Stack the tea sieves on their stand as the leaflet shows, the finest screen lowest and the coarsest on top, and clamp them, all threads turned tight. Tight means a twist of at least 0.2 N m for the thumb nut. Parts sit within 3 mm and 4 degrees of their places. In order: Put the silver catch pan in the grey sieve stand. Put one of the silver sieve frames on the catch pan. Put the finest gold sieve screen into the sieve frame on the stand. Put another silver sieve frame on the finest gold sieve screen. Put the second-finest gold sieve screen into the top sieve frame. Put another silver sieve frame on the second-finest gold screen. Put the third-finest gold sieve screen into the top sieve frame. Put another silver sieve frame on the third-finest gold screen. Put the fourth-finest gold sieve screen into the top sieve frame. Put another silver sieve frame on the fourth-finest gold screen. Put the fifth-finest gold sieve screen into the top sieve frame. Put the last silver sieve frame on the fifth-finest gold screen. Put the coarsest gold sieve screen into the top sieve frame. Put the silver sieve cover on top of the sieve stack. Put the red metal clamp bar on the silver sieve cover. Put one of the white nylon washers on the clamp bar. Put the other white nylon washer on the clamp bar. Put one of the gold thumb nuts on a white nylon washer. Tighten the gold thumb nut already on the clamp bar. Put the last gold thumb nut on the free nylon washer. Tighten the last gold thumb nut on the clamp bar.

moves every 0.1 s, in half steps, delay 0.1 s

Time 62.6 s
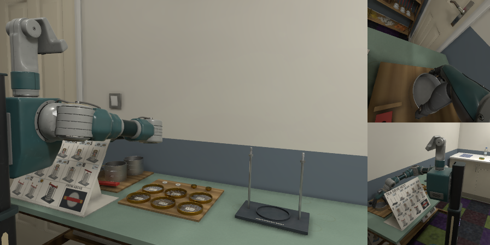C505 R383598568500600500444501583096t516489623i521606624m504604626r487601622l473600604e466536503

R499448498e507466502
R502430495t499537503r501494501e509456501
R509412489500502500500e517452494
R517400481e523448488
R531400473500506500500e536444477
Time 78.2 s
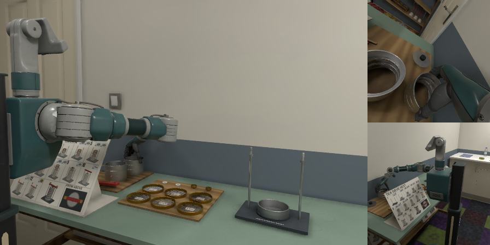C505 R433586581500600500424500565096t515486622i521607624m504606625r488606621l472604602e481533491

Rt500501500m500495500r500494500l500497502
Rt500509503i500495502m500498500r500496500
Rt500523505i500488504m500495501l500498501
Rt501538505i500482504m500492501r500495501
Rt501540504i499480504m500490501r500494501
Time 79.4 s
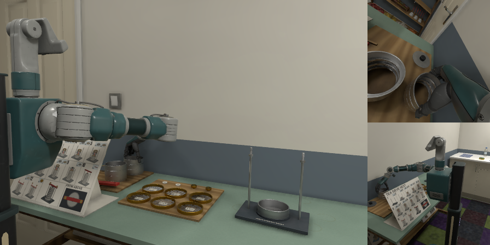C505 R433585581501600500424501565096t516490624i521605624m504605625r487602621l472600605e481532491

R540456474500510500500t499537503m501488501r501493501e533474466
R566468458500516500500e547476446
R587488445500522500500e556486428
R597496439500524500500e557490413
R597496437500524500500t498537503
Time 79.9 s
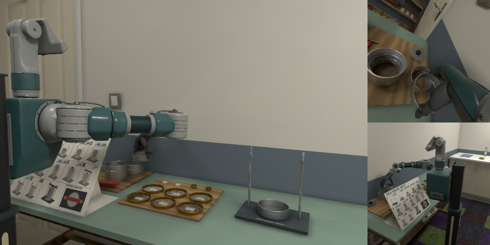C505 R451577570500600500435500576096t515490624i521605624m504605625r487602621l472600605e494527475

R595496438500524500500
R597498439500526500500
R597496439500526500500
R597496439499524498500
R596496440497524499500e518486424
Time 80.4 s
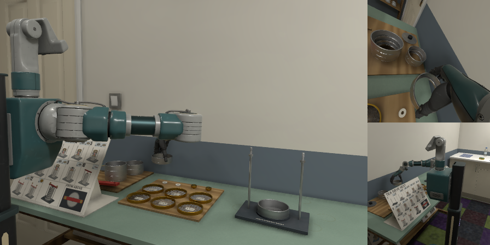C505 R475576555500600501453499588096t515490624i521605624m504605625r487602621l472600605e502526456

R596498440498524501500
R597496439500524500500
R597498437499524498500t497536503r502492501
R597496437499526498500
R596496440500526500500
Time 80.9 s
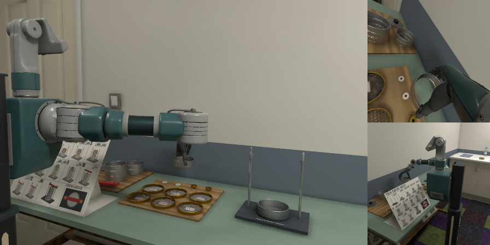C505 R504576538500600500476500597096t514490624i521605624m504605625r488602621l472600605e505524433

R597496439500524500500
R597498439500524500500
R597496439499524498500
R597494439499524498500t500536503m500488501
R597496437500526500500
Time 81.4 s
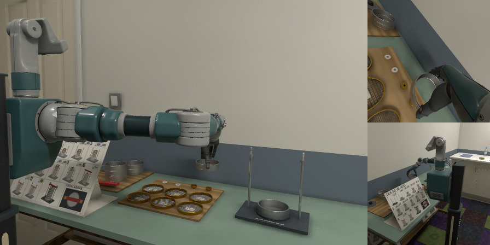C505 R530574522500600500498500600096t514490623i521605624m504605625r488602621l472600605e505523421

R597498437500526500500
R596496440500524500500
R596496440499524498500
R597496437499526498500
R596496435499526498500
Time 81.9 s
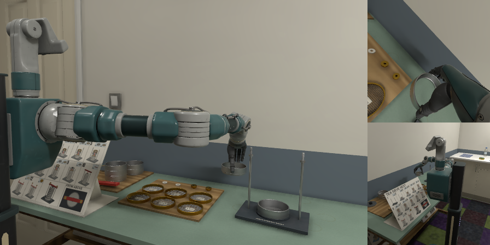C505 R554574507500600500519500598096t514490623i521605624m504605625r488602621l472600605e504522417

R591496433500524500500
R585498428500524500500t501536504
R578498418499522498500
R566496408499520498500
R543496396499516498500
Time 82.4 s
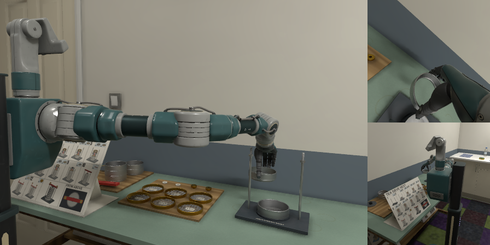C505 R578573485500600500541500591096t515489623i521605624m504605625r488602621l472600605e504522415

R516502393499512498500
R489524406
R474544431
R478546465e487510462
R486536490
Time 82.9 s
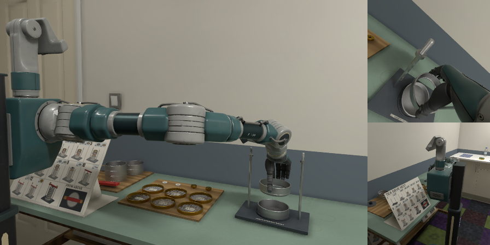C505 R578580464500600500546500589096t515489623i521605624m504605625r488601621l472600605e499520400

R492524503
R494516500
R496510501500502500500
hold
R498502501
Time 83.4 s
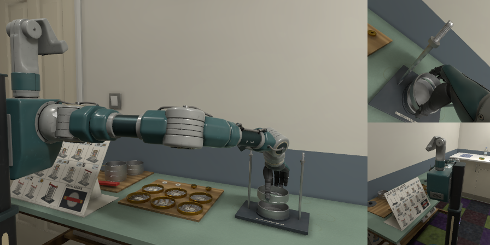C505 R577584465500600500547500589096t515489623i521605624m504605625r488601621l472600605e499521400

Rt500535504i498481504r501491502
hold
hold
Rr501493501
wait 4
R496498501t498535504i499481504
R494498502
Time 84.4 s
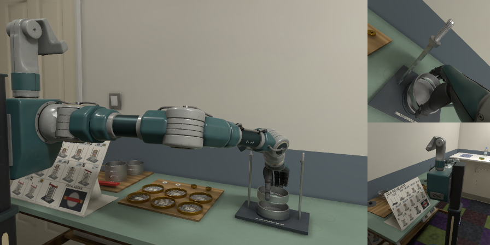C505 R577584465500600500547500589096t515489623i520605624m504605626r487601622l472600605e499521400

hold
hold
hold
R501512496
R501524491497500499500
R502524493
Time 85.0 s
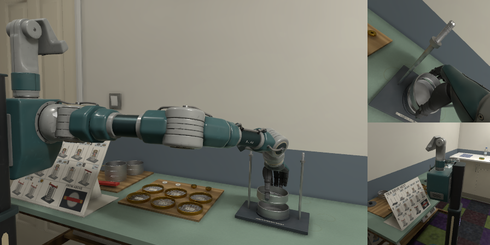C505 R577586464500600500547500589096t515489623i520605624m504605626r487601622l472600605e499521400

R499518498
R497514499
R496512499
R496508499
hold
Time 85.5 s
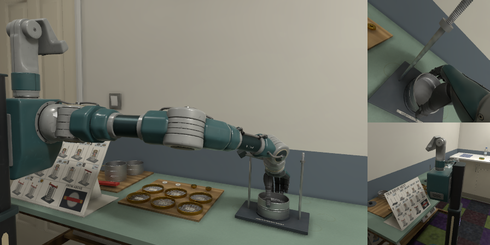C505 R577590464501600499546501589096t515489623i520605624m504605626r487601622l472600605e499521401

hold
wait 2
R500500500
R501500502t498526504i499486503m500491501r501494501
Rt499508502i500495501m500497500r500498500
Rt500499500i500501500m500501500r500501500
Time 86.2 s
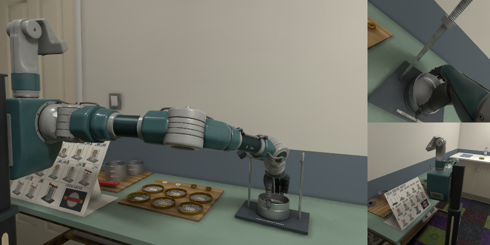C505 R577590464501600499546501589096t515489623i520604624m504605626r487601622l472600605e499521402

Ri500502499m500502500r500502500l500502499
Rt500499500i500502499m500502500r500502500l500503498
Rt500499499i500502498m500503498r500502500l500503498
Rt500499499i500505497m500503498r500503500
Rt500499499i500506496
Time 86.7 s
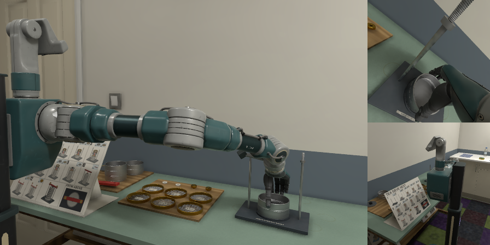C505 R577590464501600499546501589096t514484622i521606624m504607625r487604622l472602603e499521402

Ri500507495
Rt501500499i500505496l500499500
Rt501500500i500499499
Rt500500501i500496502
R497496499t500501501i500497502m500501500r500501500l500501500
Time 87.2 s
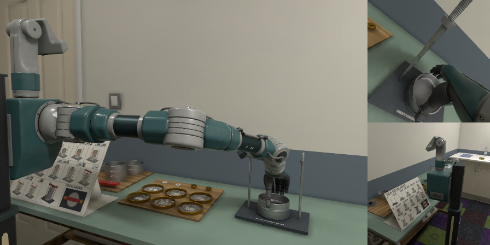C505 R577590464501600499546501589096t515483620i521611620m504609624r487606622l472602603e499521402

R497482499t500498498i500501500m500503499r500506497l500504498
R494464494t500497498i500503499r500506497l500506497
R481450477m500502499l500505497
R467446454t500501500m500499500r500501500
R451464432502498499500t500502501i501500500r500499500
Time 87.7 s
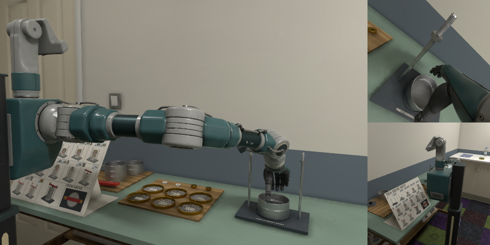C505 R576584462501600499546501589096t515481620i521611621m504612623r487612619l471609599e498520398

R435488423
R418502433501494502500l500501499e442494416
R405506452501490502500
R397510485501484502500
R395512513501482502500
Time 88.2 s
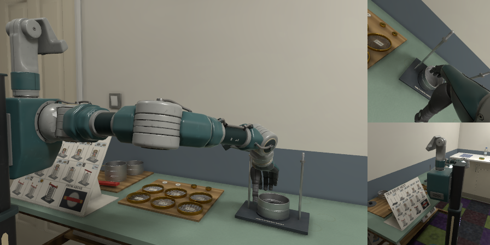C505 R555580444501600500542500591096t515483621i522611621m504611623r487611619l472606601e481516373

R400514541501480502500l500502499
R406514558501480502500
R411514569501480502500l499502498
R415514574500480500500l499502498
R418514577500480500500l499503498
